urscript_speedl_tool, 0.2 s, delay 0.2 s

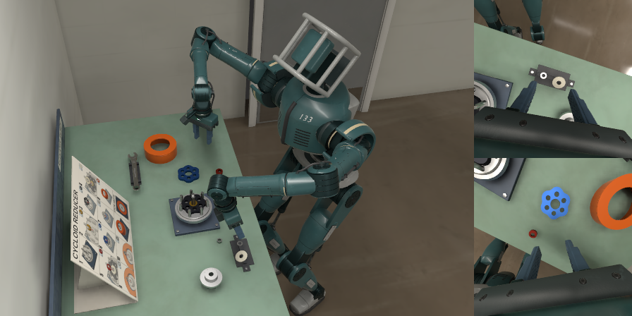R -96 1257 1448, 0 100 0, -85 0 53, 46. L 34 1272 1033, 29 96 7, 30 -2 -95, 60. Base. Camera 1408, 2 68 73, 100 -3 0

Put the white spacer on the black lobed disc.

speedl(in_tool([0.000, 0.000, 0.000, 0.00, 0.00, 0.00]), a=5) # right
rq_move(147) # right
speedl(in_tool([-0.057, 0.037, 0.103, 0.02, 0.12, 0.08]), a=5) # left
rq_move(116) # left
set_base([0.000, 0.000, 0.00])
